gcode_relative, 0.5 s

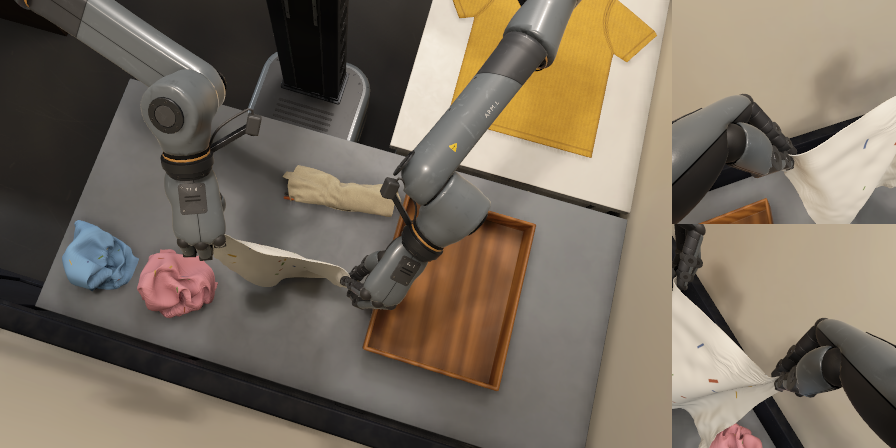R 653 134 427, 20 -7 -98, 89 42 15, 0, tips 15 43 124, 24 51 125, 6 51 126, -13 48 121. L 645 349 357, 13 -50 -86, -99 -1 -14, 0, tips 14 -40 124, 24 -49 124, 6 -52 126, -13 -48 121. Base. Camera 721 349 1165, -19 -6 -98, -30 95 0

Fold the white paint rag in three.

T1 G91 G1 X8.0 Y-0.1 Z-8.5 A9.7 B2.8 C-10.3 S0.0
T2 G91 G1 X9.3 Y7.2 Z23.1 A8.5 B-0.6 C1.5 S0.0
